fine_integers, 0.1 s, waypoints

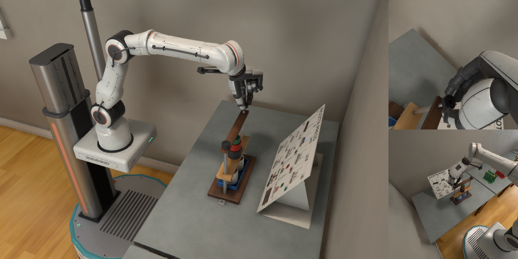R 646 103 306, 19 0 -98, 0 100 0, 22, tips 22 46 175, 33 91 178, 9 88 176, -14 61 80, -31 59 72. Base. Camera 914 -966 1055, -32 71 -62, 92 38 -4
64586,10330,30631,63,29500,-48,2194,2165,4635,17530,3329,9071,17791,867,8845,17641,-1423,6072,7955,-3101,5930,7240,0,0,0

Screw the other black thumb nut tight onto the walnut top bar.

64652,10154,29861,1589,29483,-208,759,2389,6579,16953,3148,7928,17431,840,7946,17290,-1462,6047,7960,-3026,5896,7289,-2,6,8
